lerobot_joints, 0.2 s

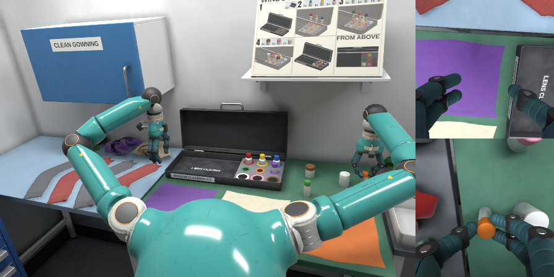R joints 119 104 -72 80 102 -102 -72, 501 -532 64, 1 0 -100, 22 98 0, 14, tips 0 -16 145, 12 14 146, -12 15 146. L joints 153 82 -83 101 -60 107 43, 472 237 168, 0 0 -100, 98 -22 0, 59, tips 0 39 145, 12 -38 147, -12 -37 146. Torso joints 263. Base. Camera -530 -111 698, 90 14 -42, 12 -99 -8
{"right_j1.pos": 119.3, "right_j2.pos": 104.2, "right_j3.pos": -71.7, "right_j4.pos": 79.8, "right_j5.pos": 101.9, "right_j6.pos": -102.3, "right_j7.pos": -71.9, "right_grip.pos": 11, "right_thumb_x.pos": 0.0, "right_thumb_y.pos": -16.4, "right_thumb_z.pos": 145.1, "right_index_x.pos": 11.5, "right_index_y.pos": 14.4, "right_index_z.pos": 146.4, "right_middle_x.pos": -11.5, "right_middle_y.pos": 15.3, "right_middle_z.pos": 146.1, "left_j1.pos": 152.7, "left_j2.pos": 82.0, "left_j3.pos": -83.4, "left_j4.pos": 101.2, "left_j5.pos": -60.4, "left_j6.pos": 107.3, "left_j7.pos": 43.3, "left_grip.pos": 47, "left_thumb_x.pos": 0.0, "left_thumb_y.pos": 38.7, "left_thumb_z.pos": 145.1, "left_index_x.pos": 11.5, "left_index_y.pos": -37.9, "left_index_z.pos": 146.6, "left_middle_x.pos": -11.5, "left_middle_y.pos": -37.4, "left_middle_z.pos": 146.4, "t1.pos": 263.5, "forward.pos": 0.0, "left.pos": 0.0, "turn_left.pos": 0.0}

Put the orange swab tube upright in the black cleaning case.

{"right_j1.pos": 120.2, "right_j2.pos": 103.7, "right_j3.pos": -70.7, "right_j4.pos": 78.7, "right_j5.pos": 101.4, "right_j6.pos": -104.3, "right_j7.pos": -72.0, "right_grip.pos": 0, "right_thumb_x.pos": 0.0, "right_thumb_y.pos": -10.5, "right_thumb_z.pos": 143.1, "right_index_x.pos": 11.5, "right_index_y.pos": 9.9, "right_index_z.pos": 144.7, "right_middle_x.pos": -11.5, "right_middle_y.pos": 10.8, "right_middle_z.pos": 144.5, "left_j1.pos": 152.7, "left_j2.pos": 82.0, "left_j3.pos": -83.4, "left_j4.pos": 101.2, "left_j5.pos": -60.4, "left_j6.pos": 107.3, "left_j7.pos": 43.3, "left_grip.pos": 47, "left_thumb_x.pos": 0.0, "left_thumb_y.pos": 38.9, "left_thumb_z.pos": 145.1, "left_index_x.pos": 11.5, "left_index_y.pos": -37.5, "left_index_z.pos": 146.7, "left_middle_x.pos": -11.5, "left_middle_y.pos": -37.2, "left_middle_z.pos": 146.5, "t1.pos": 263.5, "forward.pos": 0.0, "left.pos": 0.0, "turn_left.pos": 0.0}
